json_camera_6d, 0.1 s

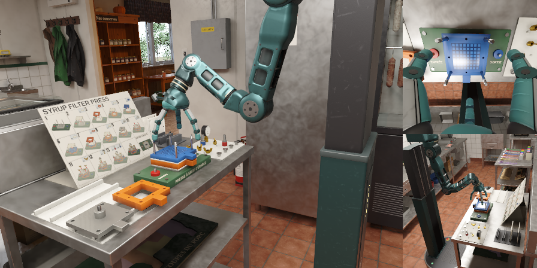R -86 -4 1108, 2 95 32, 87 -17 46, 148, tips 0 -85 152, 74 42 152, -73 42 152. Base. Camera 435, -4 -96 -27
{"arm": {"position": [-0.086, -0.004, 1.108], "rotation": [-0.493, -0.267, 0.828, 0.870, -0.172, 0.463], "gripper": 0.148, "thumb": [0.000, -0.085, 0.152], "index": [0.074, 0.042, 0.152], "middle": [-0.073, 0.042, 0.152]}, "base": [0.000, 0.000, 0.000]}

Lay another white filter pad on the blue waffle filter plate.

{"arm": {"position": [-0.100, -0.052, 1.141], "rotation": [-0.563, -0.413, 0.716, 0.823, -0.202, 0.530], "gripper": 0.148, "thumb": [0.000, -0.085, 0.152], "index": [0.074, 0.043, 0.152], "middle": [-0.073, 0.042, 0.152]}, "base": [0.000, 0.000, 0.000]}
